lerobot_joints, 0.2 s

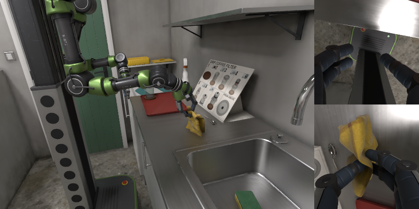R joints 15 -5 105 27 -46 149, 552 -297 100, 32 4 -95, -94 -11 -32, 0, tips 0 -7 146, 12 7 147, -12 7 147. L joints -7 -33 128 38 -83 106, 263 130 83, 0 0 -100, 17 -99 0, 40, tips 0 29 146, 12 -28 147, -12 -28 147. Torso joints 816. Base. Camera 306 -1042 453, 12 92 -36, 99 -15 -6
{"right_j1.pos": 15.5, "right_j2.pos": -5.4, "right_j3.pos": 104.7, "right_j4.pos": 26.7, "right_j5.pos": -45.8, "right_j6.pos": 149.0, "right_grip.pos": 0, "right_thumb_x.pos": 0.0, "right_thumb_y.pos": -6.5, "right_thumb_z.pos": 145.7, "right_index_x.pos": 11.5, "right_index_y.pos": 6.6, "right_index_z.pos": 147.0, "right_middle_x.pos": -11.5, "right_middle_y.pos": 6.9, "right_middle_z.pos": 147.2, "left_j1.pos": -6.9, "left_j2.pos": -33.0, "left_j3.pos": 128.2, "left_j4.pos": 38.4, "left_j5.pos": -83.5, "left_j6.pos": 106.3, "left_grip.pos": 32, "left_thumb_x.pos": 0.0, "left_thumb_y.pos": 29.0, "left_thumb_z.pos": 145.6, "left_index_x.pos": 11.5, "left_index_y.pos": -27.7, "left_index_z.pos": 146.6, "left_middle_x.pos": -11.5, "left_middle_y.pos": -28.1, "left_middle_z.pos": 146.6, "t1.pos": 815.9, "forward.pos": 0.0, "left.pos": 0.0, "turn_left.pos": 0.0}

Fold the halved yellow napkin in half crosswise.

{"right_j1.pos": 17.8, "right_j2.pos": -10.7, "right_j3.pos": 105.2, "right_j4.pos": 30.1, "right_j5.pos": -43.8, "right_j6.pos": 143.6, "right_grip.pos": 0, "right_thumb_x.pos": 0.0, "right_thumb_y.pos": 3.9, "right_thumb_z.pos": 140.6, "right_index_x.pos": 11.5, "right_index_y.pos": -1.5, "right_index_z.pos": 143.7, "right_middle_x.pos": -11.5, "right_middle_y.pos": -2.1, "right_middle_z.pos": 143.2, "left_j1.pos": -6.9, "left_j2.pos": -33.0, "left_j3.pos": 128.2, "left_j4.pos": 38.4, "left_j5.pos": -83.4, "left_j6.pos": 106.3, "left_grip.pos": 32, "left_thumb_x.pos": 0.0, "left_thumb_y.pos": 29.0, "left_thumb_z.pos": 145.5, "left_index_x.pos": 11.5, "left_index_y.pos": -27.8, "left_index_z.pos": 146.6, "left_middle_x.pos": -11.5, "left_middle_y.pos": -28.2, "left_middle_z.pos": 146.5, "t1.pos": 815.9, "forward.pos": 0.0, "left.pos": 0.3, "turn_left.pos": 0.0}
